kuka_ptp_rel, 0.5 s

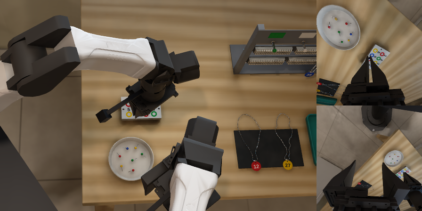R joints 36 26 83 71 90 35, 327 -72 170, 0 -1 -100, -2 100 -1, 75. L joints 20 44 82 51 92 22, 442 152 52, 7 1 -100, -4 100 1, 5. Camera 123 -159 1160, 31 25 -92, 79 -60 11

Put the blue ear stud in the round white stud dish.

L: PTP_REL {A1 8.79, A2 12.07, A3 -20.32, A4 20.47, A5 -5.87, A6 8.58}
L: GRIP(3.1)
